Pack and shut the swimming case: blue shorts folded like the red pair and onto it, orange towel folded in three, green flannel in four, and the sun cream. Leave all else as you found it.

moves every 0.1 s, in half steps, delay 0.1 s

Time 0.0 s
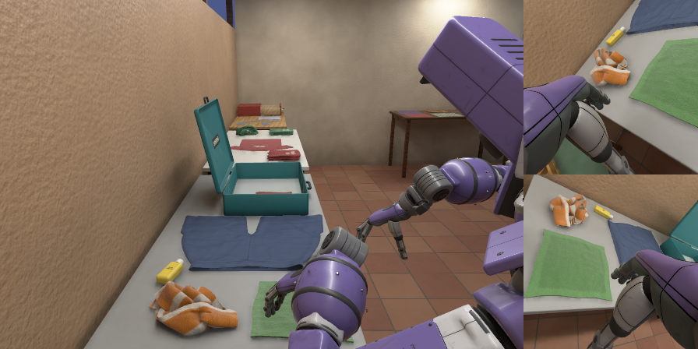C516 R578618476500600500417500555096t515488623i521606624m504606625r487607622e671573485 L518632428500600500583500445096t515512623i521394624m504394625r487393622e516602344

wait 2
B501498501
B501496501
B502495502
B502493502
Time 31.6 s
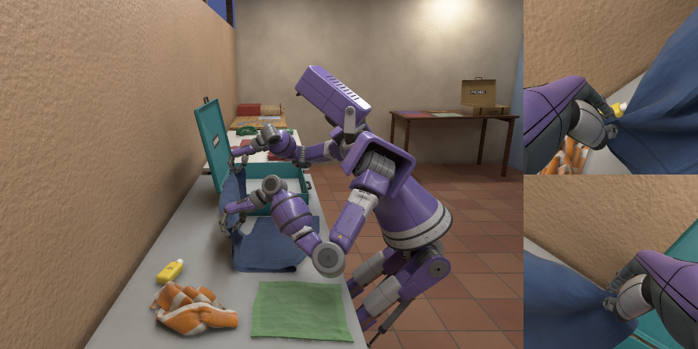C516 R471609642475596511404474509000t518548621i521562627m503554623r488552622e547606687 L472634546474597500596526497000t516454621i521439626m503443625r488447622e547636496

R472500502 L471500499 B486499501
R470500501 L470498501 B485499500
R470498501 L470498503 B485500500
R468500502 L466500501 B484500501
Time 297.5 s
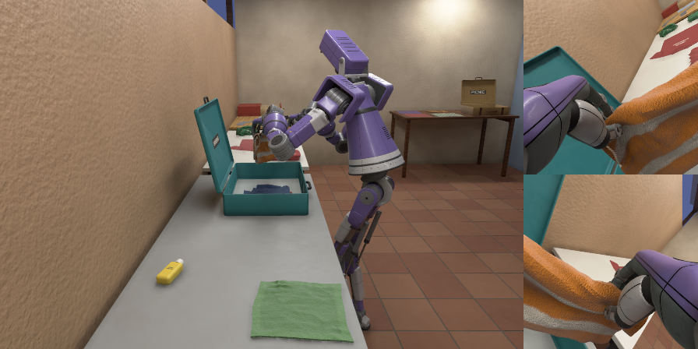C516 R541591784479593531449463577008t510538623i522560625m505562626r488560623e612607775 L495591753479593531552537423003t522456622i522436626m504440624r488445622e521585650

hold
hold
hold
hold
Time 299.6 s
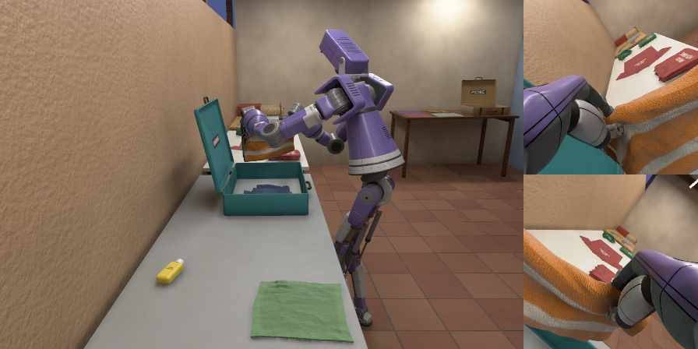C516 R533595788494594534485466593008t508537623i521559625m505561625r487560623e598605758 L478595782494594534515535407002t524456622i521436626m504441624r488445622e512576677

R493522510498516499500e491496491 L493522537497516501500
R494532513496512500500e498500504 L495532538497512501500
R499540515496510500500e505504512 L498542532496510500500
R502540514497510501500e511504514 L499540524497508501500
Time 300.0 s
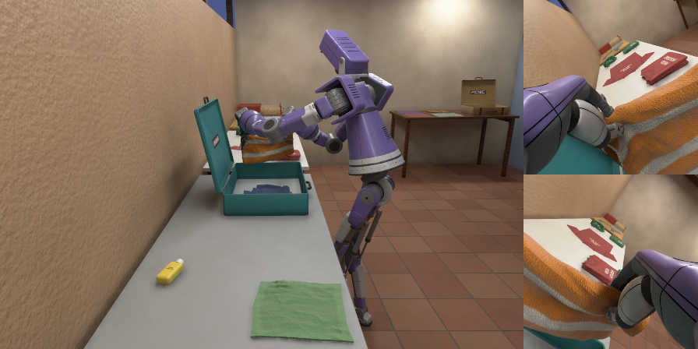C516 R531601790499595533497467594008t507537623i521558625m505561625r486561623e595604756 L476601789499595533503533406002t524456622i521436626m504441624r488445622e513573689

R503528508 L501528512497506501500
Ri499482492
hold
hold
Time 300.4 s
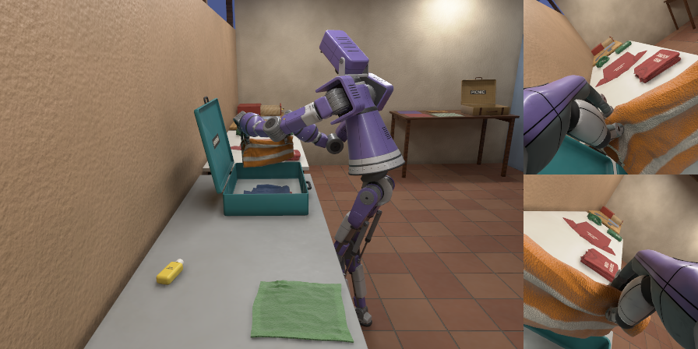C516 R531606792500595532501468595008t507537623i520558625m505561625r486561623e597605758 L477606793501595531498531405002t524456622i521436626m504441624r488445622e515573695

R500500500498502499500
R500502500 L500502500
R500512496 L499512502
R501526489e511506505 L500526504
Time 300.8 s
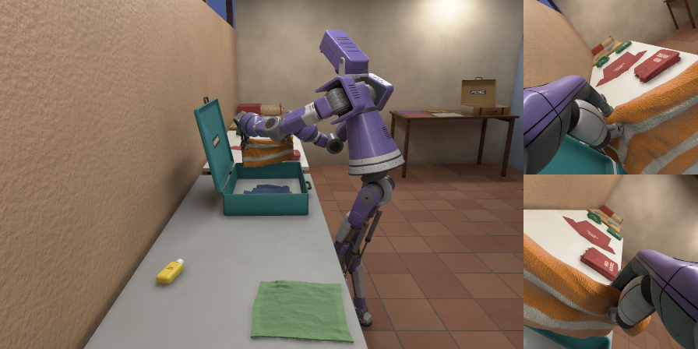C516 R531606792501595531502469595008t507537623i519558625m505561625r486561623e597605757 L477607793500595531498531405002t524456622i521436626m504441624r488445622e515573695

R501534489e514506513 L501534507
R501538494e514506516 L500538509
R499536497e514504516 L501536512
R500536500e513504520 L499538511
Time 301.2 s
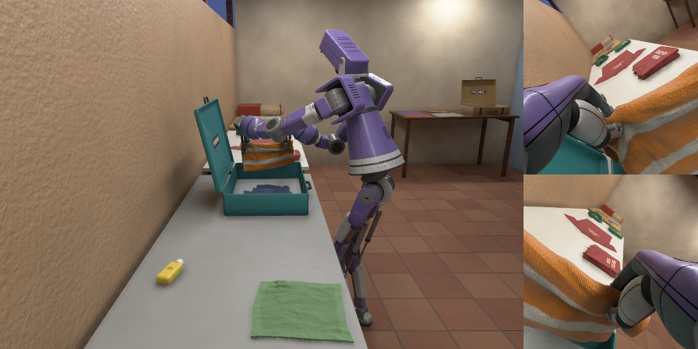C516 R531613790501595531502469595008t507537623i519558625m505561625r486561623e599606759 L477613794500595531498531405002t524456622i521436626m504441624r488445622e517574697

R501536503e512502521 L499534511
R501538503e512502521 L499538511
R500534504e512502512 L500534513
R501536507e512506504 L499538511
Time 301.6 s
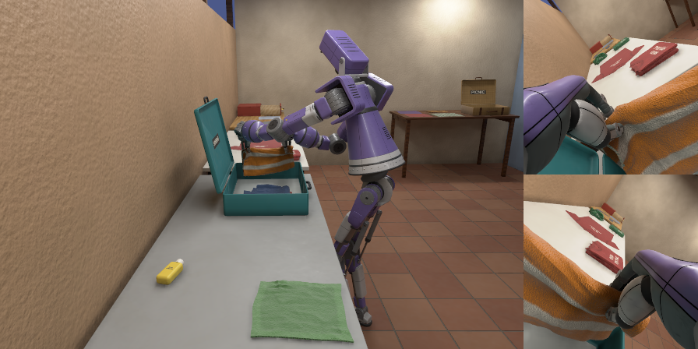C516 R531621790501595531501469595008t507537623i519558625m505561625r486561623e601606764 L477621796501595531498531405002t524456622i521436626m504441624r488445622e520575703

R502534505e512506499 L499534511
R500532504 L497530510
R500524504 L502522510e520450559
R501512503 L505514504e512470535
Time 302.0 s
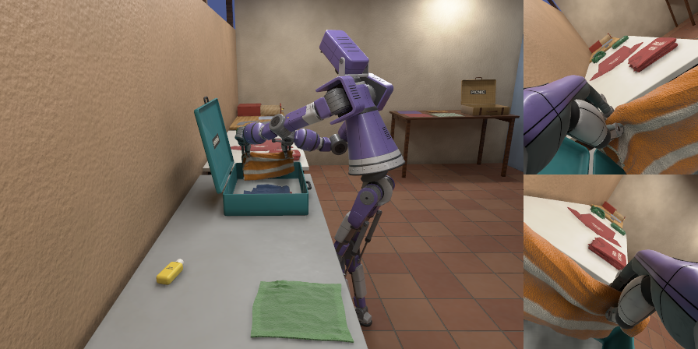C516 R531628791501595531501469595008t507537623i519558625m505561625r486561623e604607764 L476628799501595531498531405002t524456622i521436626m504441624r488445622e523570712

R502504501 Le504490511
hold
hold
L502500501
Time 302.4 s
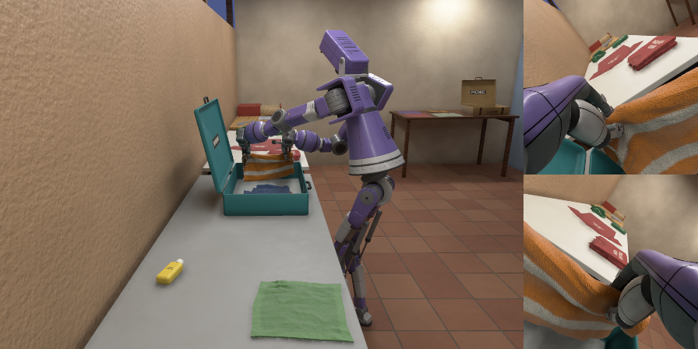C516 R531630792501595531502469595008t507537623i519558625m505561625r486561623e604608764 L477630799500595531498531405002t524456622i521436626m504441624r488445622e525566717

hold
hold
hold
hold
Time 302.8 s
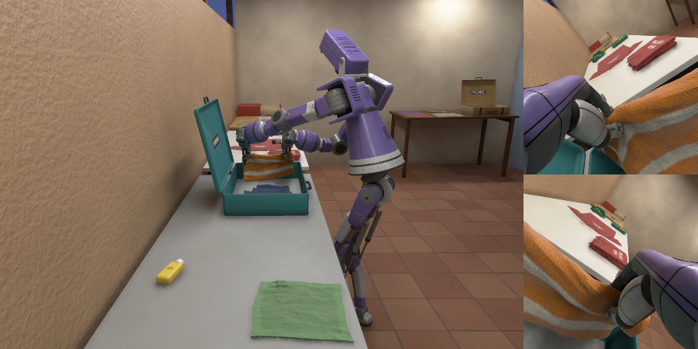C516 R532630792501595531502469595008t507537623i519558625m505561625r486561623e604608764 L477630799500595531498531405002t524456622i521436626m504441624r488445622e525566717

hold
R501500494 L495498488e488542456
R499500488 L494500475e481566426
R500500482 L498504463e482558424
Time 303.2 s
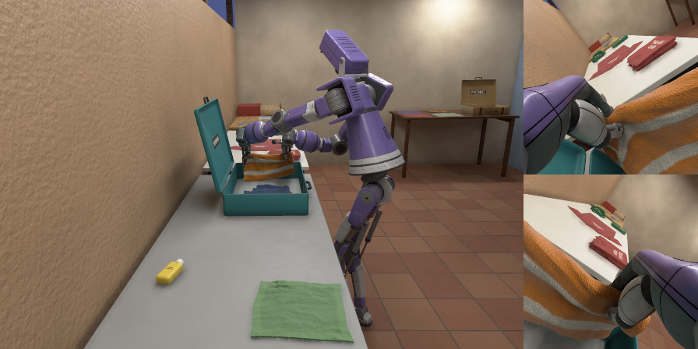C516 R532630792501595531502469595008t507537623i519558625m505561625r486561623e604608763 L477630799500595531498531405002t524456622i521436626m504441624r488445622e524569714

R499498479e498498499 L501500462e485540435
R500500478e496496503 L502502461e491534442
R500502478e497498501 L502504461e496530449
R501508476e497498501 L499508462
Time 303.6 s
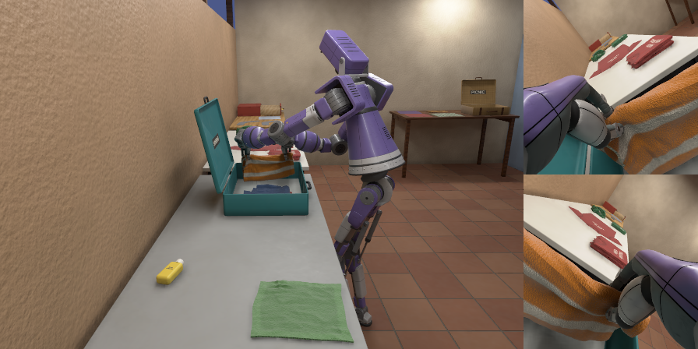C516 R531630788501595531501469595008t507537623i519558625m505561625r486561623e603607763 L476630792500595531498531405002t524456622i521436626m504441624r488445622e521579699

R499514475e496496505 L500512464
R501518476e496498503 L499518466
R501522476e499500497 L500524469
R499524475e498500495 L502524470
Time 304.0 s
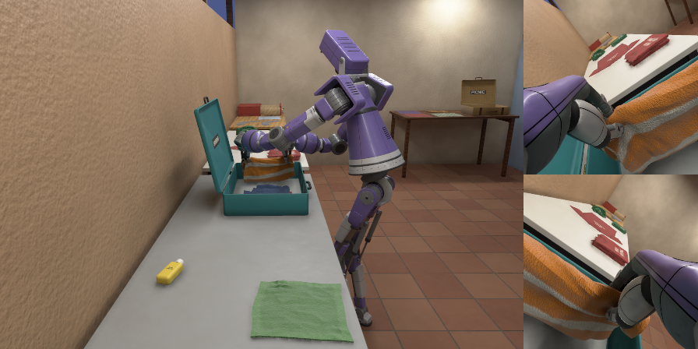C516 R531632783501595531501469595008t507537623i519558625m505561625r486561623e602607763 L476632784500595531499531405002t524456622i521436626m504441624r488445622e520584691

R499524475e497500492 L501524471
R499526475e497500492 L499526470
R499524475e497500492 L499524470
R500526473e497498492 L499526470
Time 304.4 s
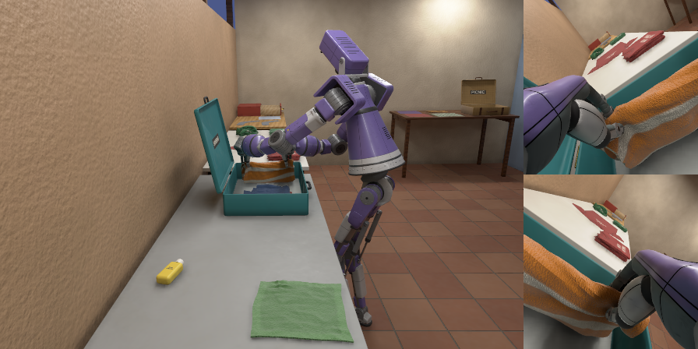C516 R531638777501595531502469595008t507537623i519558625m505561625r486561623e602607762 L476638777500595531498531405002t524456622i521436626m504441624r488445622e521587686

R500526473e495498491 L501526471
R500526473e493498492 L501528471
R500526473e492496494 L500528473
R500526473e491494496 L499526475
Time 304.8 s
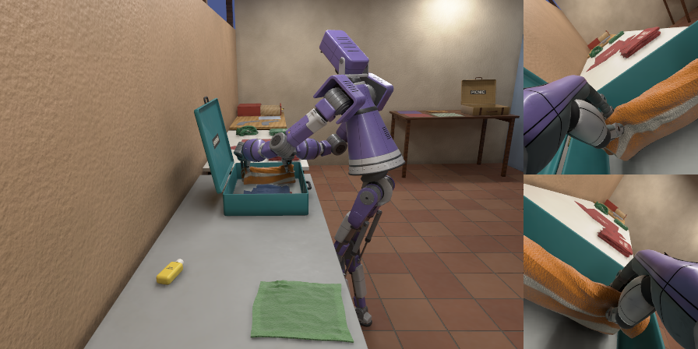C516 R531644771501595531501469595008t507537623i519558625m505561625r486561623e600607760 L476644770500595531499531405002t524456622i521436626m504441624r488445622e523590681

R500528473e489494495 L499528475
R501530476e489494495 L500532473
R499530475e487494494 L499530475
R498530477e488492492 L500528478
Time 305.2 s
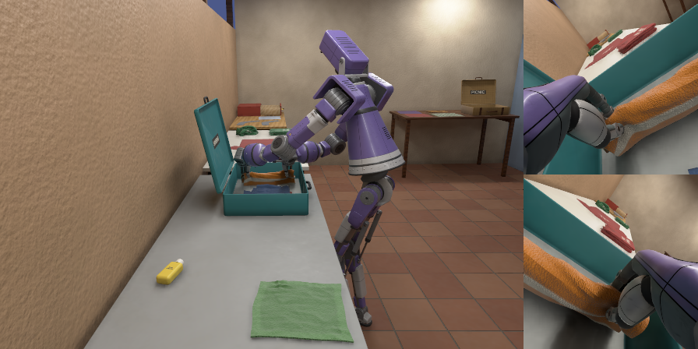C516 R531650765501595531502469595008t507537623i519558625m505561625r486561623e598605759 L476650765500595531499531405002t524456622i521436626m504441624r488445622e524592679

R500532478e487492491 L500534478
R499530479e487490489 L499530479
R501532480e488492488 L501534480
R501526485e489494490 L501526485
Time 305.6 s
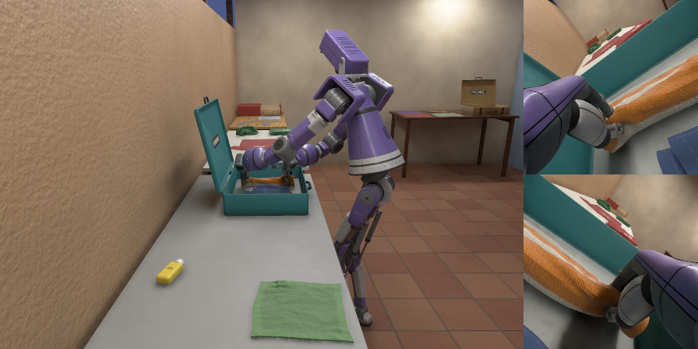C516 R531657760501595531501469595008t507537623i519558625m505561625r486561623e595604756 L476657760500595531499531405002t524456622i521436626m504441624r488445622e525594679

Re495496496 L502516492
hold
hold
hold
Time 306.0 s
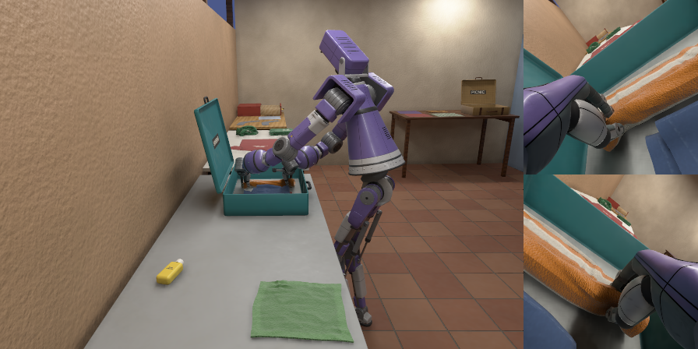C516 R531660758501595531502469595008t507537623i519558625m505561625r486561623e593603755 L476661758500595531499531405002t524456622i521437626m504441624r488445622e526594679

hold
R500500500496500500500 L500500500496500500500
R499500497493500501500t511526490i501486495m500491497r501493497e500498513 L500500500493500501500t495480490i499521492m500504498r500499500
R499500497493500501500t509507498i501499499m499500499r501501498e497494516 L498500499491500500500t492500499i499507497m500497500r500492500
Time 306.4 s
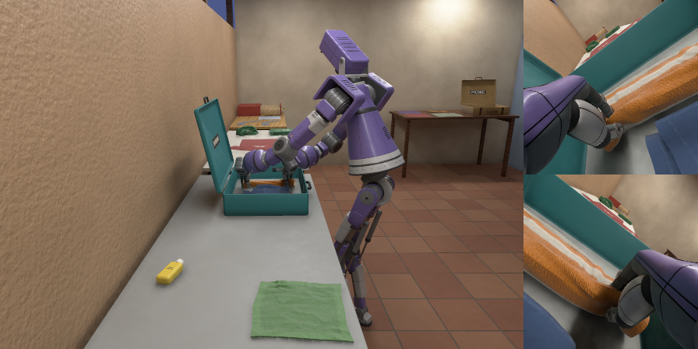C516 R531660758501596529501471596008t507537623i519558625m505561625r486560623e594603755 L476660758500596529499529404002t524456622i521437626m504441624r488445622e526594679

R500500496493500501500t508498501i501502500m499500500e496494513 L499500497494500499500t491509502i499504499m500498501r500494500
R500498496493500501500t508490501i500509500m499507500r501507499e497496510 L499498497494500499500t490517502i500497499m500493501r500490500
R500498496494500499500t506494501i500503500m500502500r501502499e497496510 L501500494493500501500t492512501i500500499m500497501r500497500
R499496493492500498500t504491500i500508500m500507499r500507500e495494511 L499496493493500501500t494514500i500493499m500493500r500493500
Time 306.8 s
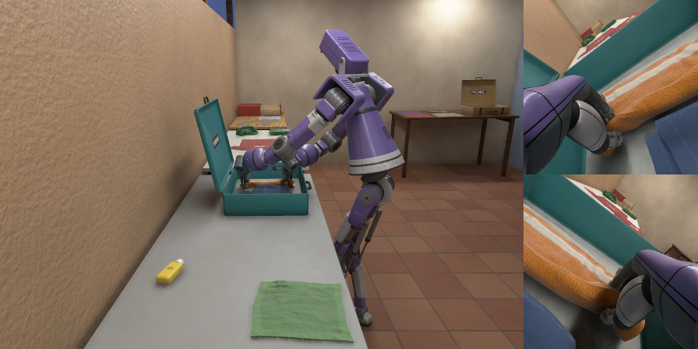C516 R531661757500597525501475597016t513532624i521563625m504563626r487563622e593602758 L476661757501597525499525403014t517466624i521437626m504437625r488437622e525593679

R499494493494500499500t501497500i500502500m500502500r500502500e495494511 L500494491494500499500t499503500i500498500m500499500r500498500
R499492493493500501500t499493500i500507500m500507500r500507500e495494511 L501490494494500499500t501505500i500493500m500494500r500493500
R501490494t498498500i500502500m500502500r500503500e496494512 L501490494494500499500t502501500i500497500m500497500r500496500
R501482494494500499500t499493500i500507500m500507500r500508500e492490516 L499482493493500501500t501507500i500492500m500492500r500492500
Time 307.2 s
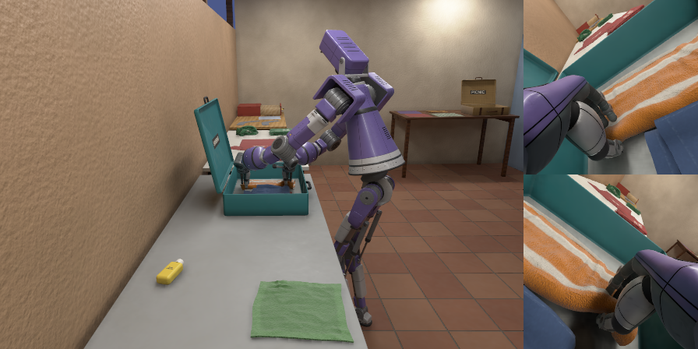C516 R531659755500598519501481598032t516523624i521570625m504570625r488570622e592601761 L476659755500598519499519402031t514477624i521431625m504431625r488430622e524592677

R497472492494500499500t499490500i500511500m500511500r500511500e482478527 L500472496t501511500i500488500m500488500r500489500
R496462494496500500500t500490500e456446548 L500462496496500500500r500490500
R499456497496500500500e444426555 L500456496
R502450501e448420548 L499450497498500499500
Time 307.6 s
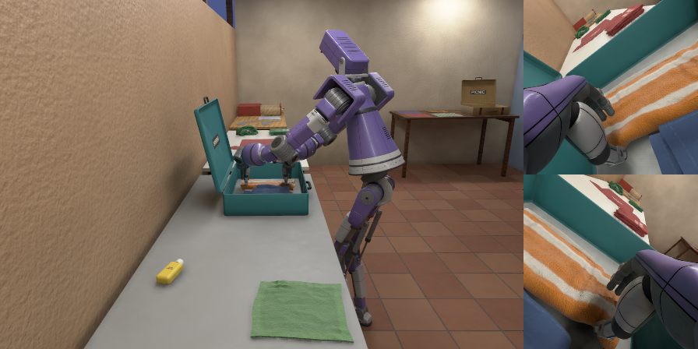C516 R530652754499599516501484599053t515513624i521581625m504581625r488581622e587595767 L476652754500599515499515401053t515487624i521419625m504419625r488419622e522591672

R502448501496502498500e457426537 L500448500498500499500
R501434503e456416534 L500436500
R500426504e460410532 L500428500
R501418507e464408527 L499418502
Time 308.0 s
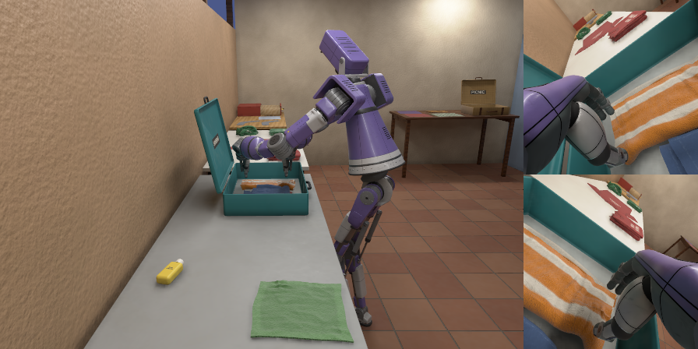C516 R531640754499599514502486599055t515512624i521582625m504582625r488582622e578578776 L476640754500599514499514401055t515488624i521418625m504418625r488418622e519588667

R501420507e474414521 L501422503
R500418509e480416517 L500420504
R499426506e487426514 L500428504
R498454504e492454507 L499454502
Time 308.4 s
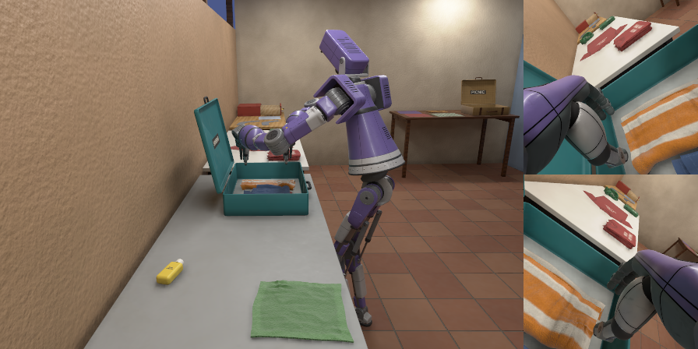C516 R531625756500599514502486599055t515512624i521582625m504582625r488582622e572559781 L476625754500599514499514401055t515488624i521418625m504418625r488418622e516582664

R499484502
L500498500
hold
R498500504500498500500t500499500i500501500r500501500 L501498498500498500500t500501500r500499500
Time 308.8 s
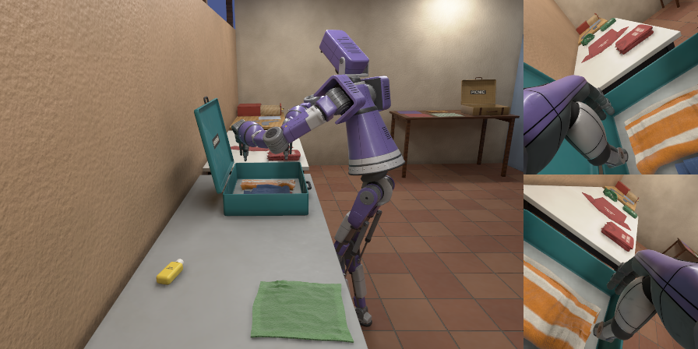C516 R531619756500599514502486599055t515512624i521582625m504582625r488582622e571553783 L476619754500599514499514401055t515488624i521418625m504418625r488418622e515580664

R498494521500484500500e506472521 L508494493500486500500
R500486540500472500500t500499500m500501500r500501500e514448540 L518488486500472500500i500499500m500499500r500499500
R500482549500466500500r500501500e523446549 L521482484500466500500
R499482551500464500500t500499500i500501500m500501500r500501500 L524482483500464500500t500501500i500499500r500499500
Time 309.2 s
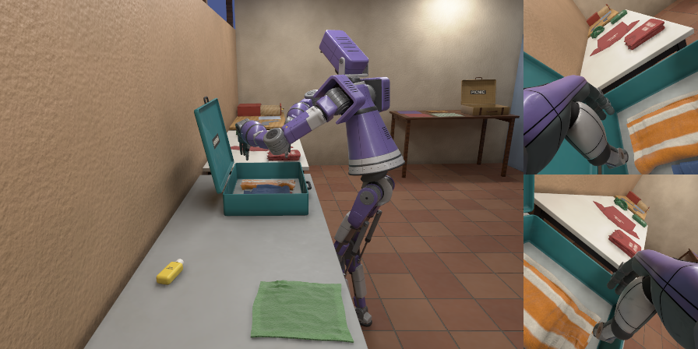C516 R531617762498599514488486598056t515511624i521582625m504582625r488583622e572548787 L478617752498599514512514402056t515489624i521418625m504417625r488417622e515580659

R499484548500464500500 L523484485500464500500
R498484546500466500500t500499500i500501500m500501500r500501500 L522486486500466500500t500501500i500499500m500499500r500499500
R496484545500466500500t500499500i500501500r500501500 L520486486500466500500t500501500
R494486544500466500500t500499500i500501500m500502500r500502500 L523486485501464498500t500501500i500498500m500498500r500499500
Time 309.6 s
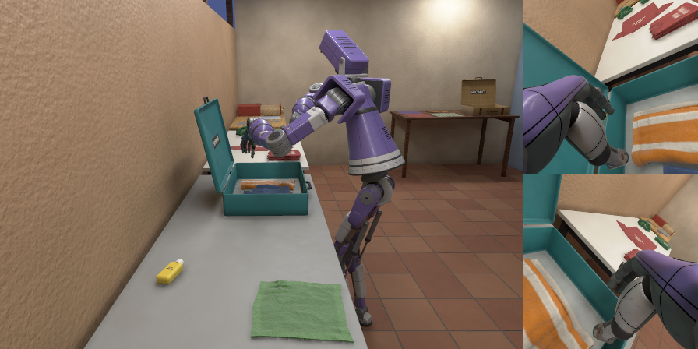C516 R530613772495599513462486592058t515510624i521583625m504583625r488584622e580540798 L483613749494599513537514408058t515490624i521417625m504417625r488416622e517581651

R492488539500466500500t500499500i500501500r500501500e541468538 L523488485499464497500t500501500
R491488536500464500500t500498500i500501500r500501500e541468534 L522488486498464499500t500502500r500498500
R489488530500464500500i500501500r500501500 L522490486500466500500r500499500
R488490530500466500500i500502500m500501500 L522490486500466500500i500499500m501499500r500499500
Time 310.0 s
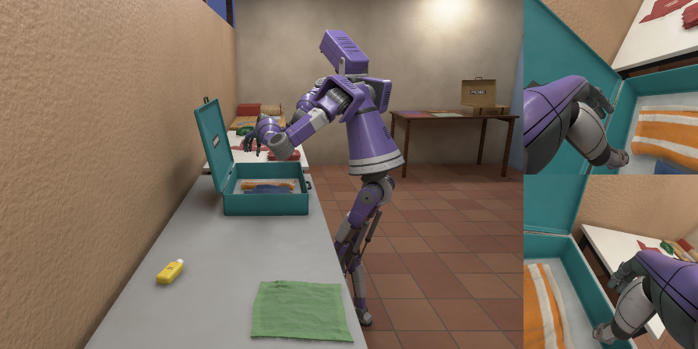C516 R528611780492599511439486578061t515509624i521584625m504585625r488585621e589533806 L488611746491599511560514422061t515491624i521415625m503415625r487415622e520584649

R485492526500466500500r500501500 L524492487500466500500r500499500
R482492522500466500500t500499500m500502500r500501500 L523494489500464500500t500501500i500498500m500498500
R480492519499466502500r500501500e531486518 L524496487498464499500m500499500r500499500
R479494516499464502500t500499500i500501500r500501500e529486514 L525494490498466499500t500501500m500499500r500499500
